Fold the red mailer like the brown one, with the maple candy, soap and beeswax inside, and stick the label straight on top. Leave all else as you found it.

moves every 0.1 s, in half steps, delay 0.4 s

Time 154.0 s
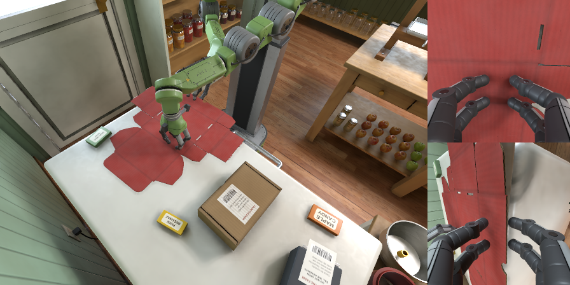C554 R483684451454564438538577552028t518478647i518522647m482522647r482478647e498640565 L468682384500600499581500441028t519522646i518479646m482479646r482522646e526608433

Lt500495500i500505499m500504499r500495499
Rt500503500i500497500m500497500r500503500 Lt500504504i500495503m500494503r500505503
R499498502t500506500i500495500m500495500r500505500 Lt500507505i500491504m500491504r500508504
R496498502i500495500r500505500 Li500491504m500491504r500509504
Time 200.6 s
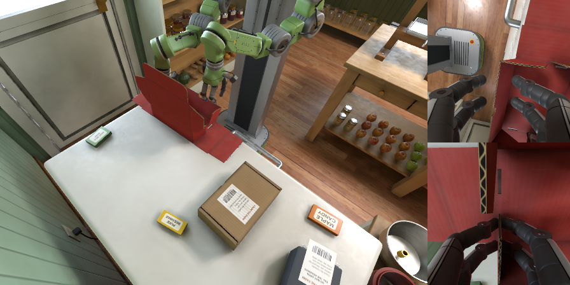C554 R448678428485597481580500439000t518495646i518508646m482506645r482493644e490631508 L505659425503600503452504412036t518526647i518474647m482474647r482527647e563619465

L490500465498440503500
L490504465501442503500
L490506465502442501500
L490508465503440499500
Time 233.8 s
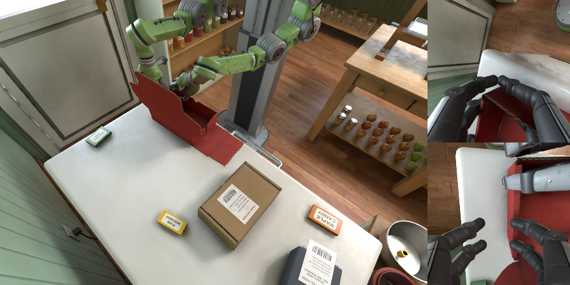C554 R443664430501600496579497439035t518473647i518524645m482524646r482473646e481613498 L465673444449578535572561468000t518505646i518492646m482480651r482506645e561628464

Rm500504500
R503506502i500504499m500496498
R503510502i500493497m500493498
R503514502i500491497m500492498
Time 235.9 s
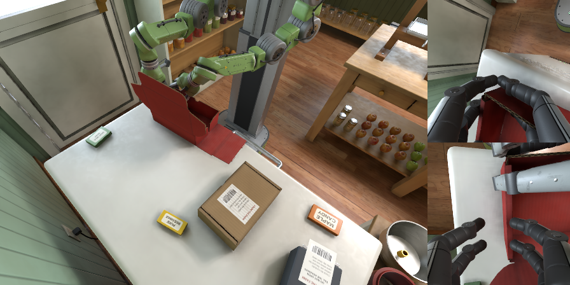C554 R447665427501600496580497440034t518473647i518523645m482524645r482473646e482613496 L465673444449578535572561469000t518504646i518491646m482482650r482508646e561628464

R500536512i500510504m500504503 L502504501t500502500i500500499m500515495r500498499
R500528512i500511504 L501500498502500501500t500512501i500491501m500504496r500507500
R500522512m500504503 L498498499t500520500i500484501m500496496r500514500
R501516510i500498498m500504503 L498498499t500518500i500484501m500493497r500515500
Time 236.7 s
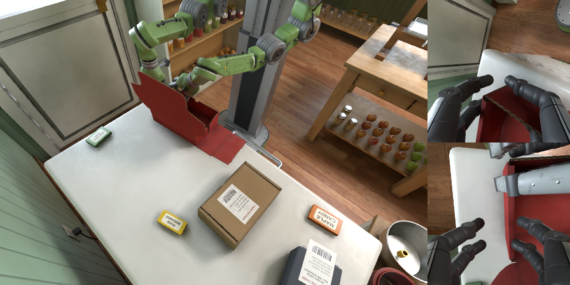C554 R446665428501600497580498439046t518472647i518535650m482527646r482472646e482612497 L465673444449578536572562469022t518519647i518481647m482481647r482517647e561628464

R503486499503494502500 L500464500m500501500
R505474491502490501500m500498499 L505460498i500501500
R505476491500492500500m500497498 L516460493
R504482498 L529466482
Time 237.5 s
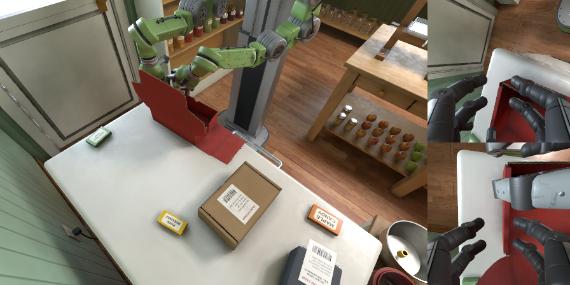C554 R447661427500600500583500444040t518472647i518529647m482528648r482472646e482609495 L466662442448578536572562469033t518525647i518476647m482476646r482524647e560624464

R519506506 L603482383484516496500
R511512504 L608488382488514498500
R507518504 L616498389495510502500
R505520503 L624504395502504505500
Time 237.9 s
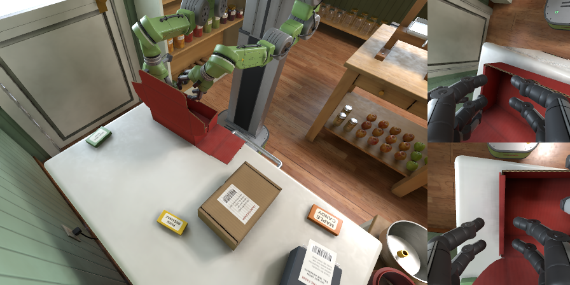C554 R450660428500600500582500443040t518472647i518529647m482528647r482472646e484609496 L481654427450580534571560464033t518524647i518476647m482476646r482524647e565621461

R503520502 L625510405506500510500
R503520502 L617514415507500513500
R502520504 L606522427508500514500
R501520503 L596528435511500513500
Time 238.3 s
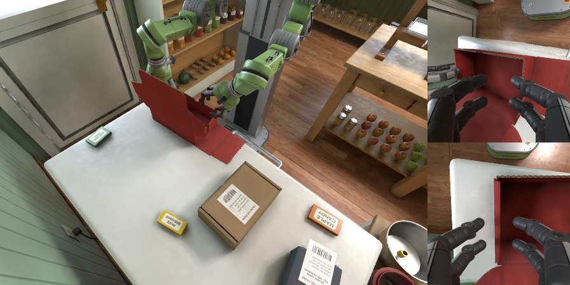C554 R452663429500600500582500443040t518472647i518529647m482528647r482472646e486611498 L505653402452582533567558454033t518524647i518476647m482476646r482524647e568616451

R501520503 L589532440510500515500
R501520503 L584530444508500514500
R500514504 L559520465506500510500
L523506488
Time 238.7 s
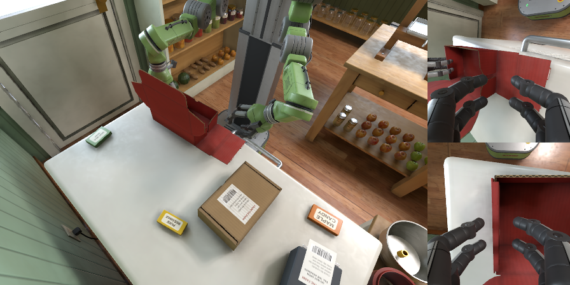C554 R453668429500600500582500443040t518472647i518529647m482528647r482472646e486613498 L528656384444574538561567458033t518524647i518476647m482476646r482524647e576613438

hold
hold
hold
hold
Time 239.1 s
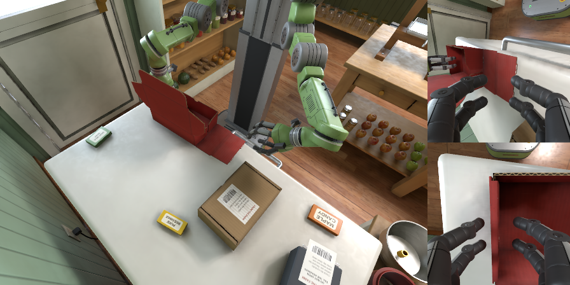C554 R453671428500600500582500443040t518472647i518529647m482528647r482472646e486615498 L543662374438566543554576463033t518524647i518476647m482476646r482524647e583610425

hold
R499498502 L500498504
hold
hold
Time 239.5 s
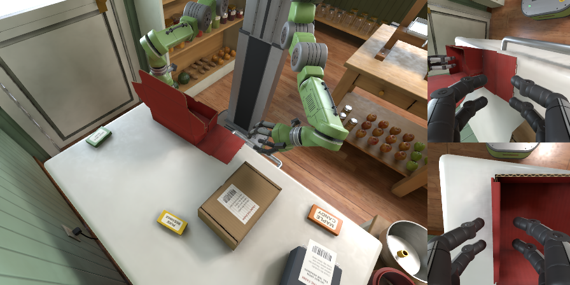C554 R453671429500600500582500443040t518472647i518529647m482528647r482472646e486616499 L543661374438566542555575462033t518524647i518476647m482476646r482524647e583610425

hold
hold
Rt500505500i500495500m500495500r500504500
R500498504t500506500i500494500m500494500
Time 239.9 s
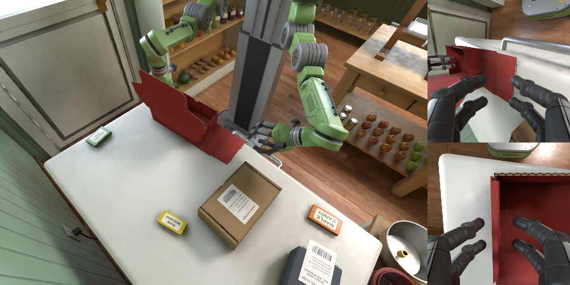C554 R453671429500600500583500444040t518472647i518529647m482528647r482472646e486615498 L543661374438566542555575462033t518524647i518476647m482476646r482524647e583611425

R502498505500502500500t500506500m500494500r500505500
R501500507t500506500i500494500m500494500r500505501
Rt500506500i500494500m500494500r500505501
Rt500506500i500494500m500494500r500505500
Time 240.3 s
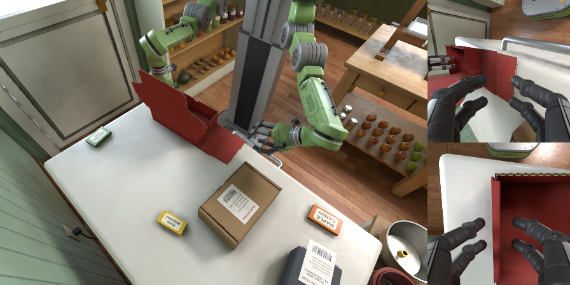C554 R453671429500600500582500443036t518475647i518526647m482526647r482474646e486615498 L543661374438566542555575462033t518524647i518476647m482476646r482524647e583611425

R500498504500502500500t500506500i500494500m500494500r500506500
R499498506t500506500i500494500m500494500r500506500
Rt500506500i500494500m500494500r500506500
R500500504t500506500i500494500m500494500r500506500
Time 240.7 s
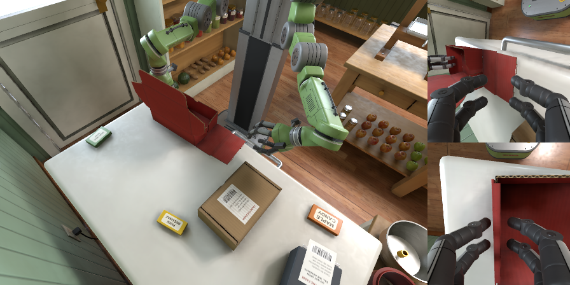C554 R453671429500600500582500443021t518483647i518519647m482519647r482480647e486616499 L543661374438566542555575462033t518524647i518476647m482476646r482524647e583611425

R502500505500502500500t500501499i500494499m500497499r500506499
R501500507t500500499i500499499m500499499r500506499
Rt500509497i500490496m500489496r500509496
Rt500523489i500471484m500470484r500528484
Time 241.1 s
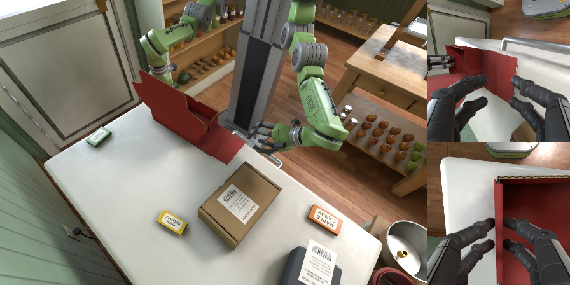C554 R453671430500600500582500442008t518489647i518513647m482513647r482486647e486615499 L543661374438566542555575462033t518524647i518476647m482476646r482524647e583611425

R500502504t500533480i500457469m500456469r500541470
R500504504497502498500t500535475i500453462m500453462r500545464 L498502503
R496504507489502487500t500534476i500454463 L493520505498502499500
R490504510483500474500r500544465 L485540506
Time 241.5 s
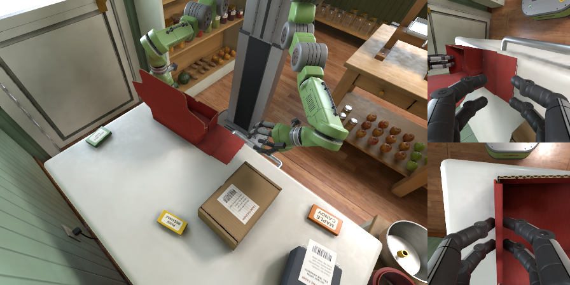C554 R453671430500600500581500441005t518491647i518512647m482511647r482490647e486616500 L543661374438566542555575462033t518524647i518476647m482476646r482524647e583611425

R486504513478500469500r500543466e483500509 L483548506499504497500e490540494
R486504513477500468500e474508522 L483550506e493524496
R485504514477500468500 L484550507
R485504514478500469500 L485546510
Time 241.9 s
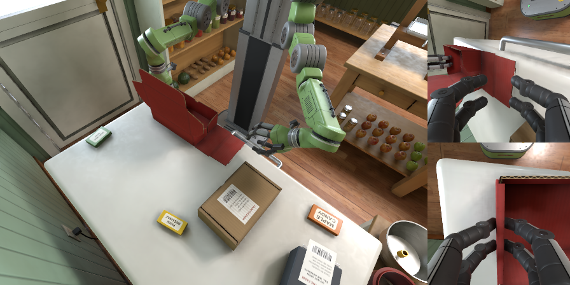C554 R453672431506600495580492441002t518493646i518511646m482510646r482492645e486616501 L542665375439567543554575462033t518524647i518476647m482476646r482524647e583612425

R491502508486500480500 L486528513
L484508516
L484500516
L484500516
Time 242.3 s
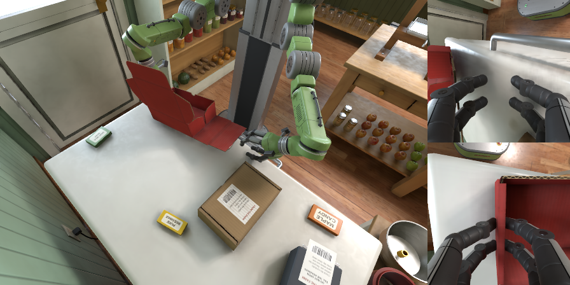C554 R450672433528594479576465445002t518493646i518511646m482510646r482492645e480617506 L538676376440567544554574461033t518524647i518476647m482476646r482524647e581618424

L490498510
hold
hold
hold
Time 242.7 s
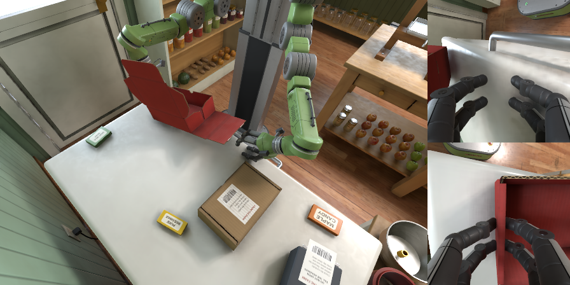C554 R449672433534591475573458446002t518493646i518511646m482510647r482492645e478618508 L535678378440568543555574460033t518524647i518476647m482476646r482523646e580621427

hold
hold
L500498504
hold
L501498503r500501501
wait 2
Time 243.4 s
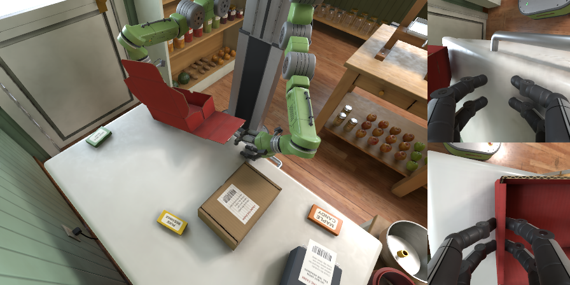C554 R449672433534591476573458446002t518493646i518511646m482510647r482492645e478618508 L534678379440567543555574461033t518524647i518476647m482476646r482523646e579621427

R504500500504500505500 Lt500503500i500497500m500497500r500505500
R508498498507500511500t500532478i500453463m500453461r500542467 L501498503501502503500t500508500i500491500m500492500r500512500
R511498497510500515500 Lt500512500i500488500m500488500r500518499
R512498495512500516500 L501498503500500500500t500511500i500490500r500518499
R513500493516500521500 L497490505499500497500t500510500r500517499
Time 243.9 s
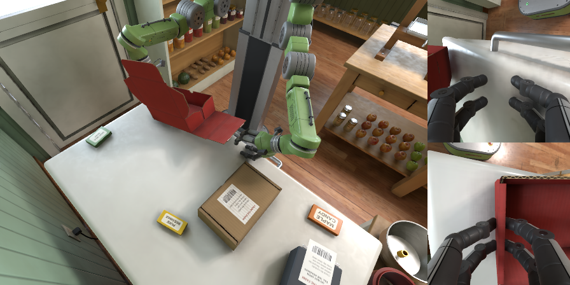C554 R449672433533591476574459446002t518493646i518511646m482510647r482492645e478618508 L534678379440567543555574461033t518525647i518476647m482476646r482524647e579621428

R511500493519500527500 L491478511499500497500t500509500i500496500r500515499
R514500492522500531500 L478458519498500496500t500507501i500497500r500512500
R513502493523500529500 L461442528495500493500t500500501r500501500
R508502498514500520500 L447440541493500489500t500497500r500493501
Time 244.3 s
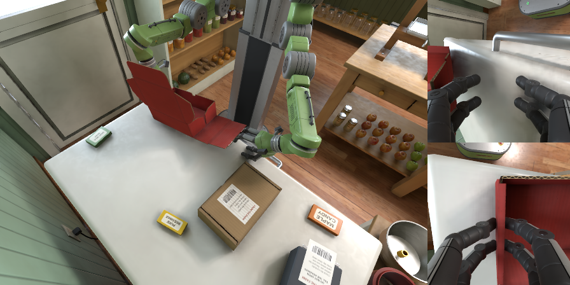C554 R451672432522596484578472443002t518493646i518511646m482510646r482492645e481617506 L534677379440567544554574460052t518533646i518465647m482465646r482534646e579621427

Rm500455464r500544466 L436446549492500486500i500498500r500491501
L437452547493500489500
L444460542493502492500
L452478537493502492500
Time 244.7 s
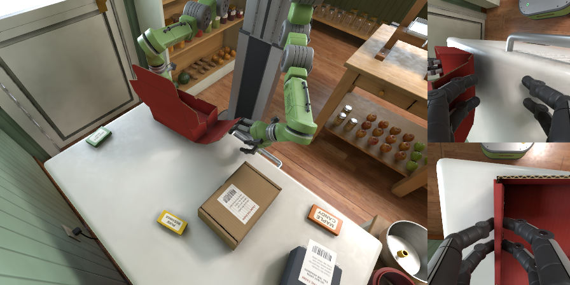C554 R453672430502600499581497441002t518492646i518510646m482509646r482491646e486616501 L528668383443571541557570458061t518540647i518463647m482464646r482545646e577618433

L454494536494500490500r500499500
L451506539493500489500
L448510539491500488500
L454514536493500489500
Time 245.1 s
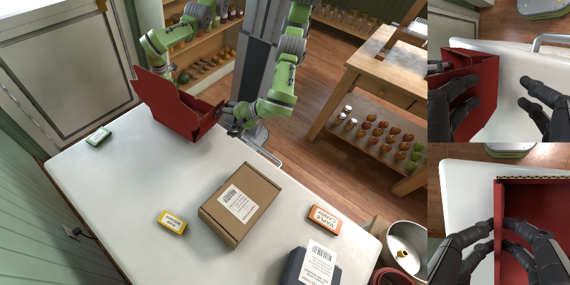C554 R453672430501600499581499441002t518492646i518510646m482509646r482491646e486616500 L515659393450578537563562453058t518537646i518463647m482464646r482538647e572615442

L463518529493500492500i500494501m500497501
L475526520493500492500i500494501
L482534515493500489500i500494501m500497501
L486534513490500485500i500497500
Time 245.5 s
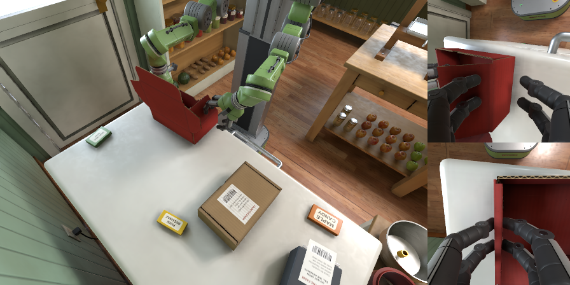C554 R453672430500600500581500441002t518492646i518510646m482509646r482491646e486616500 L505660400457585532568553450055t518537646i518466646m482466646r482537647e568616448

L486530513487500483500i500501500
L486524513484500479500i500503500m500498500
L490522510483500477500
L493518508484500479500
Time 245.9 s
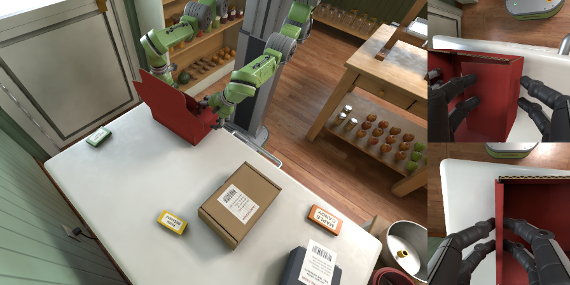C554 R453672430500600500581500441002t518492646i518510646m482509646r482491646e486616500 L500667404464589527572545447061t518537646i518460647m482463647r482537647e565619451

L494514506487500483500m500501500
L497508505493500489500i500501500
hold
hold
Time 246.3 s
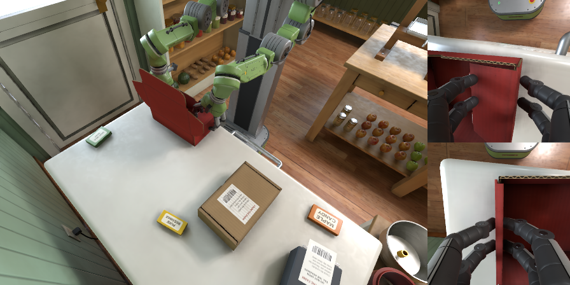C554 R453672430500600500581500441002t518492646i518510646m482509646r482491646e486616500 L498672405478596517577528443059t518537646i518462647m482461647r482537647e562621453

L504502500495502502500t500494500i500509499m500509499r500491499
L506504501490504501500i500510499m500510499r500490499
L507504499489502503500t500494500i500511499m500510499
L507502499490500506500t500496499i500508499m500505499r500492499
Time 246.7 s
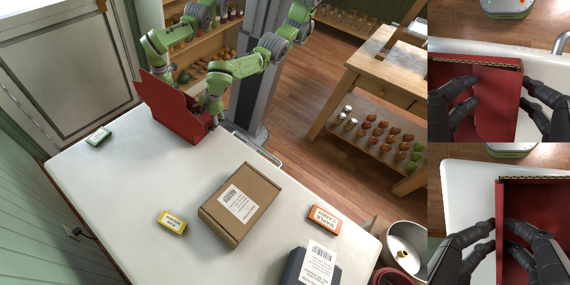C554 R453672430500600500581500441002t518492646i518510646m482509646r482491646e486616500 L497673406484598512579520442059t518538646i518463647m482462647r482537647e560621454

L506504501490500506500
L506504501490500506500m500501500
L506502501490500506500i500506499m500502500r500496499
L507502499490500506500i500505499
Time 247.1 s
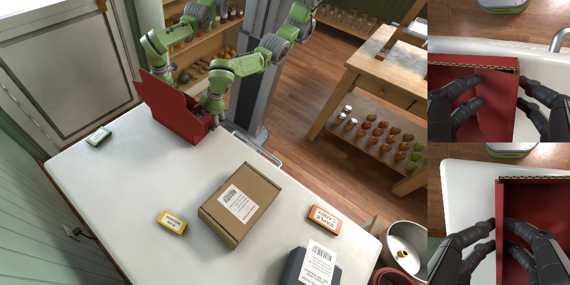C554 R453672430500600500581500441002t518492646i518510646m482509646r482491646e486616500 L498674405483598506578517439049t518532646i518468646m482470646r482532646e562623456

L507502499487500507500
L507502499487500507500t500495500i500510499m500505499r500493499
L507502499491502504500m500505499
Lt500495499i500511498m500505499r500494499
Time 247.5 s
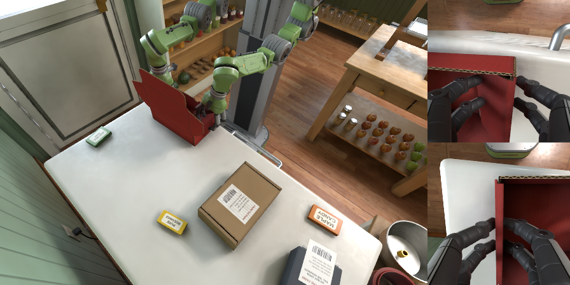C554 R453672430500600500581500441002t518492646i518510646m482509646r482491646e486616500 L499675405478598499577516438046t518531646i518468646m482472646r482529646e565626460

Lt500497500
R502500501500500500500 Lm500502500
Li500508498m500502500r500496499
Lt500498499i500509498m500503499r500494499
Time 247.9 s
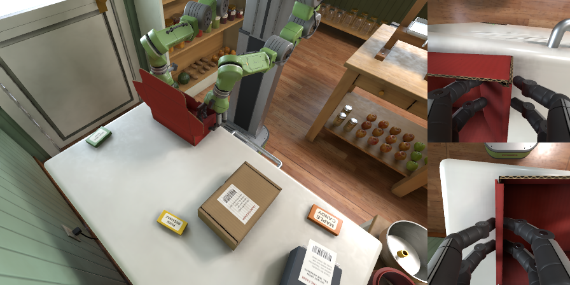C554 R453672430500600500581500441002t518492646i518510646m482509646r482491646e486616500 L500675404475596492576515437040t518526645i518471646m482476645r482525645e569629464

Lt500493499i500513498m500508499r500490498
Lt500492498i500514497m500508498r500488497
Lt500492498i500513497m500508498r500487497
Lt500493498i500511497m500506498r500487496
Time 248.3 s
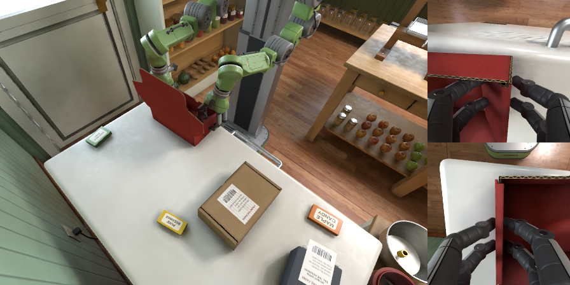C554 R453672430500600500581500441002t518492646i518510646m482509646r482491646e487616500 L500675404475596492576514437036t518525646i518473646m482478645r482524645e569629464

L498498503499500502500t500493498m500506498r500487496
R502500501t500534477i500454464r500544464 L499500502495500504500t500493498i500509497m500506498r500486495
L501500503493500505500t500493498i500509497m500506498r500486495
L502498501t500492497i500510496m500507497r500485494
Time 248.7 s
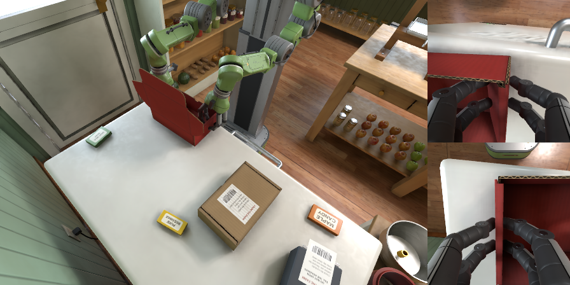C554 R453672430500600500581500441002t518492646i518510646m482509646r482491646e486616500 L501675404475596491576514437024t518521645i518481645m482484644r482520645e569629464

L503498499i500511496m500509497r500485494
L503496499500500500500t500492497i500513495m500510496r500484493
L504496498t500491497i500514495m500511496r500483493
L504496498i500515494m500513495r500482493
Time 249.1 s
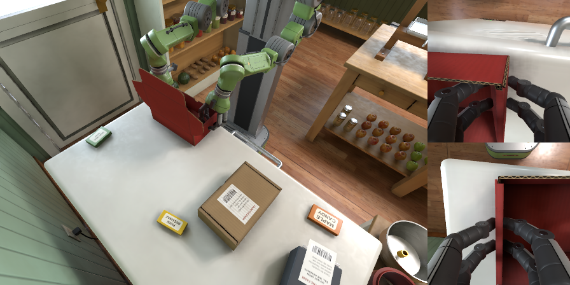C554 R453672431500600500581500441002t518492646i518510646m482509646r482491646e486616500 L501676404473596488576514437019t518518644i518483645m482486643r482518644e570631466

L505498498t500490496i500517493m500514494r500481492
L505498498i500518492m500515493r500481491
L505496498t500489495i500519491m500517492r500480490
L505496498i500521491m500518492r500479490
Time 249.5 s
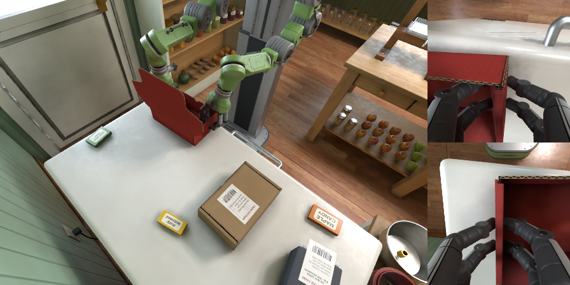C554 R453672430500600500581500441002t519492646i518510646m482509646r482491646e486616500 L501675403473596488576514437018t518517644i518483645m482486643r482516644e570630465

Lt500488495i500522490m500519491r500478489
L504496500t500487494i500523489m500520490r500477488
Li500524489m500521490r500476488
Lt500486494i500525488m500522489r500475487
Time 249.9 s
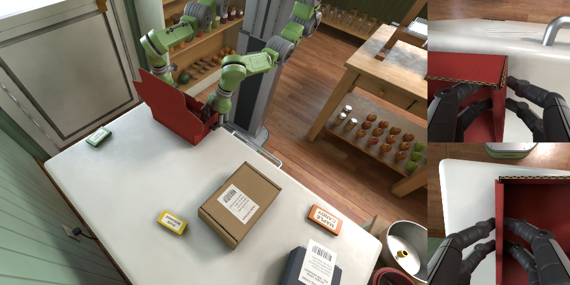C554 R453672430500600500581500441002t519492646i518510646m482509646r482491646e486616500 L502675403473596489576514437017t518516643i518483644m482486643r482516644e571630465

L503498499t500485493i500526487m500524488r500474486
Li500527486m500525487r500473485
Lt500484492i500528485m500526486r500472484
Lt500483492i500529485m500527486r500471484
Lt500482491i500530484m500528485r500470483
Li500531483m500529484r500469482
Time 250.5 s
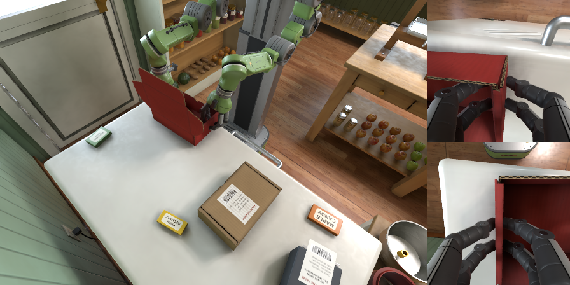C554 R453672430501600500581499441002t519492646i518510646m482509646r482491646e486616500 L502675403473596488576514437016t518515643i518483644m482486643r482515644e571630465

Lt500481490i500532482m500530483r500468481
hold
Lt500480489i500534480m500532481r500467479
L504494500498500499500
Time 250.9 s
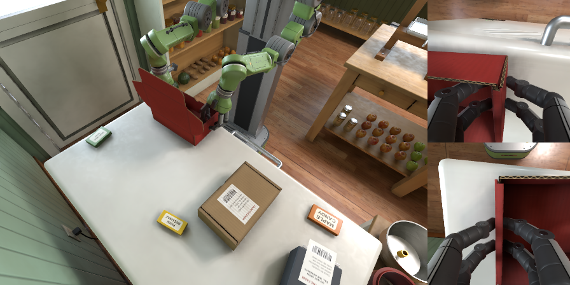C554 R453672430501600500581499441002t519492646i518510646m482509646r482491646e486616500 L502675403473596488576514437016t518515643i518483644m482486643r482515644e571630465

L505492498498498496500t500479489i500536479m500533480r500465478
L505490498496498495500t500478488i500537478m500534479r500464477
L504492500496498495500i500538477m500535478r500464476
Lt500477488m500536477
hold
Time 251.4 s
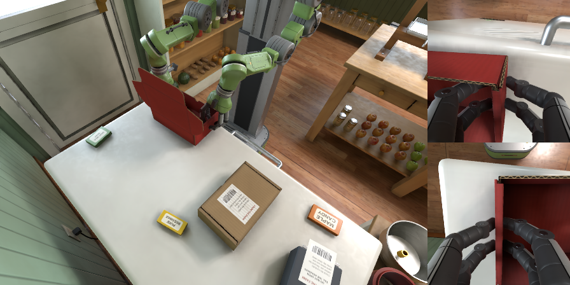C554 R453672430501600500581499441002t519492646i518510646m482509646r482491646e486616500 L502674403473596488577513437015t518515643i518483644m482486643r482514643e571630465

hold
L503498499
L503498499498500499500t500478487i500532480m500532480
Lt500475486i500531481m500534479r500462474
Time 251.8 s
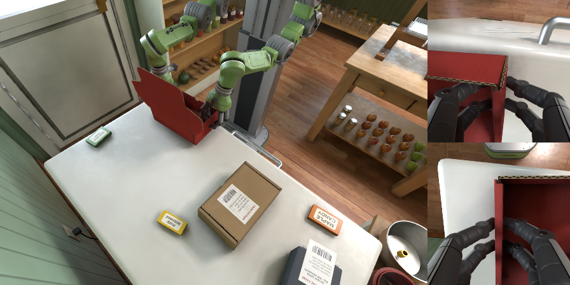C554 R453672430501600499581499441002t519492646i518510646m482509646r482491646e486616500 L502673402476596486577511438015t518514643i518484644m482486643r482514643e570629465

hold
hold
Li500533479m500535477r500463473
Rt500523487i500467480m500467480r500532480 Lt500478488i500530482m500532481r500465476
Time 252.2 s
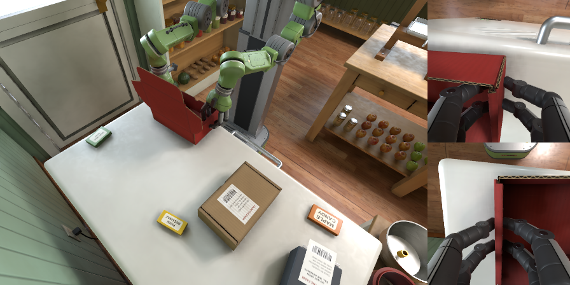C554 R453672430501600500581499441002t519492646i518510646m482509646r482491646e486616500 L503673402476596486578510438003t518511642i518492641m482491641r482510642e570629465

R501496503500502500500t500506498i500491497m500491497r500509497 L503502502t500481490i500526486m500529484r500469480
Rt500499500i500500501m500501500r500499500 L506506501502502501500t500483491i500523488m500526486r500471482
R500496500500502500500t500499500i500501500 L506508501502502504500t500484492i500522489m500524488r500473483
R500496500499502502500t500498499i500501499m500500499r500498499 L504510500502500504500t500485493i500521490r500474484
R502496501499502502500t500498499i500501499m500500499 L504510500502500504500t500486493i500520490m500523488r500474485
R502486501t500493499i500505499m500505499r500493500 L504508500502502504500i500520490m500523488r500475485
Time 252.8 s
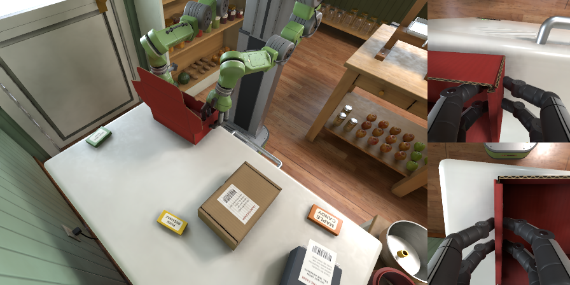C554 R453671430501600500581499441004t519491647i518511646m482510646r482490646e486615500 L503673402476596485577510438003t518510643i518491643m482490642r482510643e570630466

R507456499500502500500t500488500i500512499m500512499r500488500 L503508502502502504500m500522489
R518436489498502499500t500486501i500517499m500516499r500486501 L502508501502502504500t501487493i500519491r500475485
R539448467498500496500i500510500m500510500 L501508503m500521490r500476486
R556472446497500494500i500503501m500504501 L501508503501500503500i500518492
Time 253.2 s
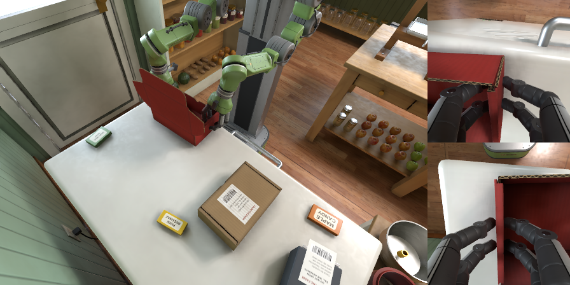C554 R453671430500600499580499440009t519489646i518514647m482514647r482489646e487615500 L503676402474596488577513437004t518510643i518490643m482490642r482510643e571631466

R562486434495500493500e508494457 L502508501502500501500t500487494e502502501
R563494433493500492500
R563496433492500491500m500499500 L501508503
R562498434492500491500
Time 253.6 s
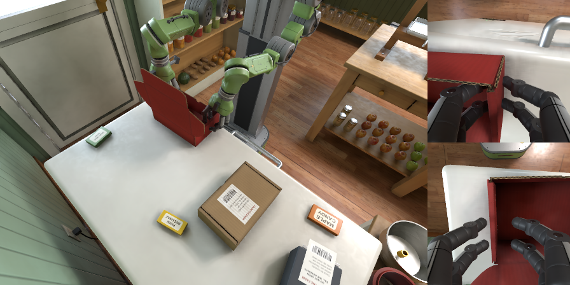C554 R457661427501600498579498439038t519475647i518528646m482528646r482476646e487610498 L503676402472595489576515437004t519510643i518490643m482490642r482510643e572631465

R559504441493500492500
R553508447494500494500
R549510450494500494500
R544510458494500494500
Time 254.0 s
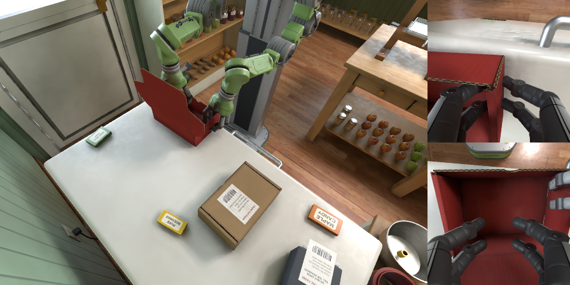C554 R471659412507600494579491439038t519473647i518527647m482528647r482474647e490607488 L504676402471595490576516437004t519510643i518490643m482490643r482510643e572631465

R529514473
R514516487
R505508496498500499500
hold
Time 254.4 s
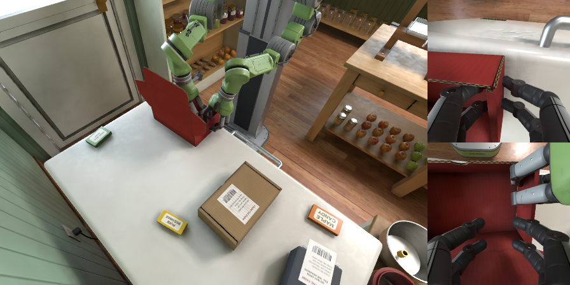C554 R483661399512599491578485440038t519473647i518527647m482527647r482474647e492605480 L504676402471595490576516437004t518510643i518490643m482490643r482510643e572631466

hold
R479480529498500503500t500499500r500499500 L502504501
R458462554498502508500t500494500i500506500m500506500r500493500 L502498501500500500500t500490495i500515493m500517492r500479488
R439470567498502515500t500488500i500512500m500511500r500488500 L503498502t500491496i500513495m500515494r500481490
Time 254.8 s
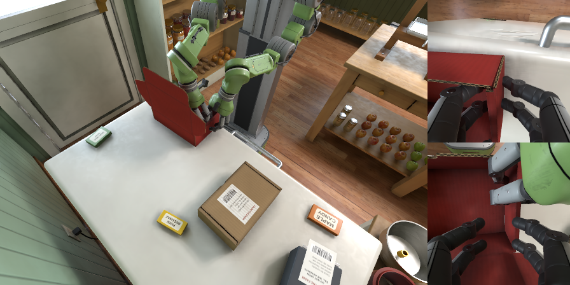C554 R488663395514599490578483440038t519473647i518527647m482527647r482474647e494606477 L504676402471595490576516436004t518510643i518490643m482490643r482510643e572631466

R427490569499502518500t500484500i500516500m500516500r500484500 Lt500492496i500512495m500514494r500482490
R419500569498502520500i500513500m500513500r500487500 Lt500493497i500511496m500515494r500483491
R420500568497502521500 Li500510496m500514494r500484492
R422502569499502522500 Lt500494497
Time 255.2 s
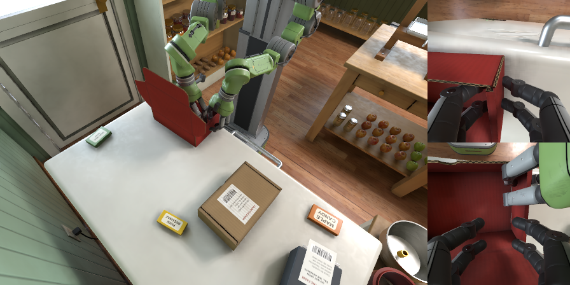C554 R483659400511599488578484440041t519471647i518528647m482528647r482472647e493607483 L504676401471595490576516437004t518510643i518490644m482490643r482510643e572631465

R422502569500502521500 Li500509497m500513495r500485492
R421502566500502521500
R421502566497502521500
R421502563498502520500 Li500508497
